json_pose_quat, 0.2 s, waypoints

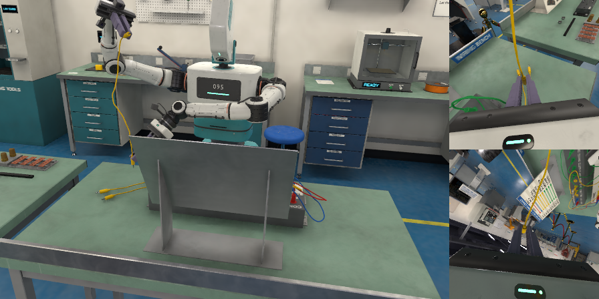R 559 -202 600, 67 62 -41, -74 58 -33, 13. L 531 -220 137, 55 -53 -64, -70 -71 0, 12. Base. Camera 1675 448 725, -89 -24 -39, -27 96 3
{"right": {"position": [0.559, -0.202, 0.600], "rotation": [0.534, -0.445, 0.711, 0.101], "gripper": 0.013}, "left": {"position": [0.531, -0.220, 0.137], "rotation": [0.159, 0.839, -0.342, 0.391], "gripper": 0.012}, "base": [0.000, 0.000, 0.000]}

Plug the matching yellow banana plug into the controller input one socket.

{"right": {"position": [0.557, -0.212, 0.592], "rotation": [0.534, -0.446, 0.711, 0.101], "gripper": 0.000}, "left": {"position": [0.537, -0.178, 0.150], "rotation": [0.159, 0.840, -0.342, 0.390], "gripper": 0.000}}
